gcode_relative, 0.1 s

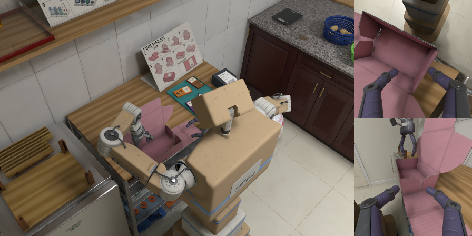R 330 -144 92, 39 88 -26, 92 -40 1, 57, tips 0 -38 146, 0 36 147. L 407 119 116, -4 -19 -98, -40 91 -16, 65, tips 0 41 146, 0 -40 147. Base. Camera -455 704 1484, 48 -46 -75, -69 -73 0

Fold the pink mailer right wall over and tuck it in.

T1 G91 G1 X-12.2 Y-6.8 Z-9.6 A0.9 B-0.5 C-3.7 S57.3
T2 G91 G1 X-0.8 Y-5.5 Z-0.5 A-1.6 B1.6 C5.5 S65.0
